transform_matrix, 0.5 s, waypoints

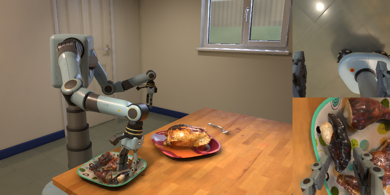R 313 -752 778, -20 -9 -98, -68 72 7, 41. L 492 242 738, -5 0 -100, 0 -100 0, 104. Camera 322 -1674 1303, 7 96 -25, 100 -8 -2
right matrix: -0.700 -0.685 -0.201 0.313 -0.683 0.725 -0.091 -0.752 0.208 0.073 -0.975 0.778; gripper: 0.041
left matrix: 0.999 0.001 -0.047 0.492 0.001 -1.000 0.000 0.242 -0.047 0.000 -0.999 0.738; gripper: 0.104

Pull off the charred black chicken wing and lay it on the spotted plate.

right matrix: -0.700 -0.685 -0.199 0.316 -0.683 0.725 -0.093 -0.752 0.208 0.071 -0.975 0.800; gripper: 0.047
left matrix: 0.999 0.001 -0.048 0.492 0.001 -1.000 -0.001 0.242 -0.048 0.000 -0.999 0.738
